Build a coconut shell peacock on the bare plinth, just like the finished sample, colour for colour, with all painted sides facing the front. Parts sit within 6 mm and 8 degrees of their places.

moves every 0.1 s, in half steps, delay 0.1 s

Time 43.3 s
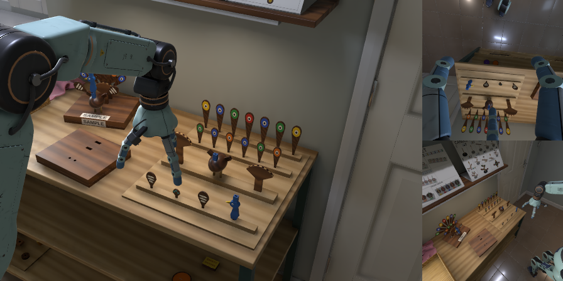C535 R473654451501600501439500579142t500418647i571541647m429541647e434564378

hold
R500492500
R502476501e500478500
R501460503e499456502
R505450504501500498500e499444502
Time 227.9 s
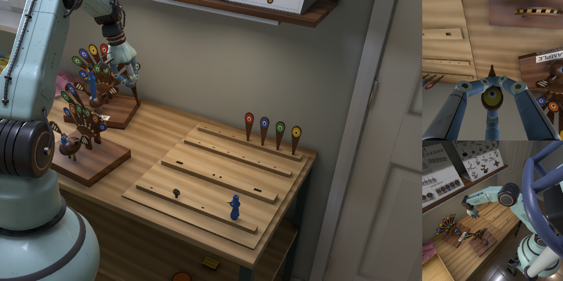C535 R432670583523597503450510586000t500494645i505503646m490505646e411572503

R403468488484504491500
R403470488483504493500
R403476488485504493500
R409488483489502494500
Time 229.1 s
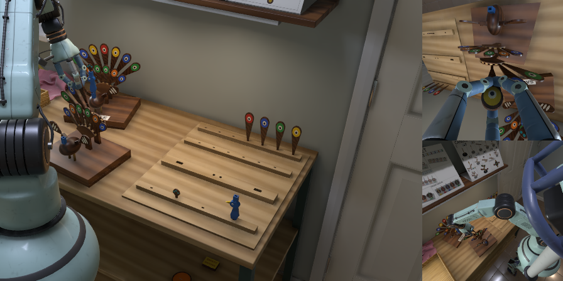C535 R396670574531594487455527585000t500494645i505503646m490505646e393575505

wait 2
R501502503
R501506504
R500510506499502502500
R500510506
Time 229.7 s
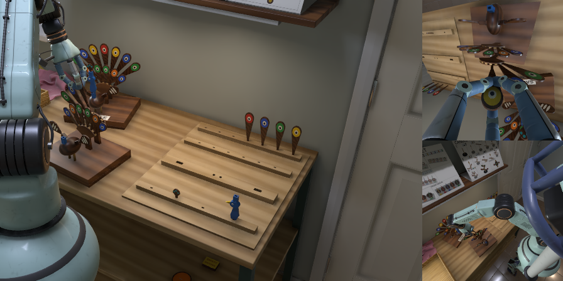C535 R396671575531594487455526585000t500494645i505503646m490505646e393576506

R501508503
R503506499
R503506499
R501506498
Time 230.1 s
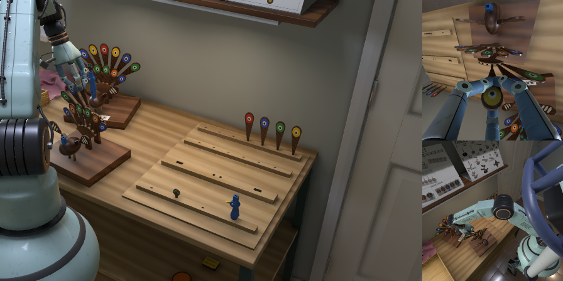C535 R396672575530594487455526585000t500494645i505503646m490505646e393576507

R501506498
R503506499
R503506499
R503508499
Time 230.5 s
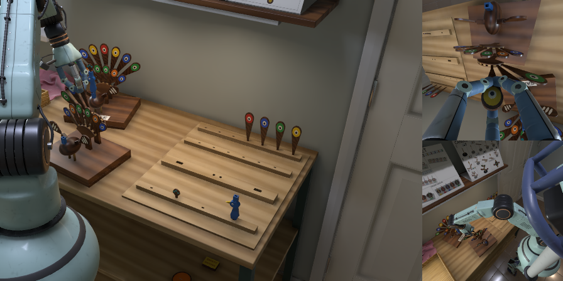C535 R396674575530594487455526585000t500494645i505503646m490505646e393577507

R503508499
R503510497
R503510497
R503508499
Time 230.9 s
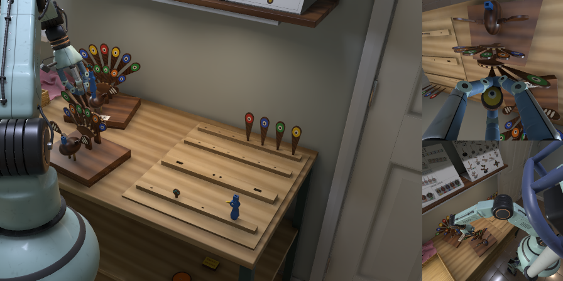C535 R397676574530594487455526585000t500494645i505503646m490505646e393577507

R502506501
R501506498
R501504498
hold
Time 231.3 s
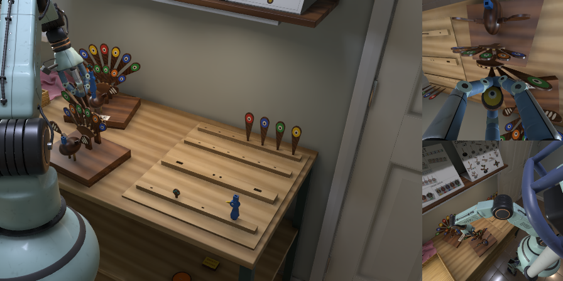C535 R397677574530594487455526585000t500494645i505503646m490505646e393577507

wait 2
Rt500517488i475486479m525486481
R500500500t500503495i491495491m511494491
Rt500484500i511507499m493505499
R500498500t500479502i520513501m485510501
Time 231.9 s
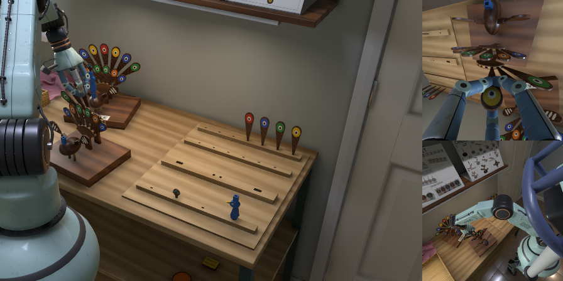C535 R397677574530594487455526585001t500492645i506502645m490505645e393577507

R501496498t500479503i520513502m483511502
R501494496
R503482497t500496500i506503500m495503500
R508466496i502501500
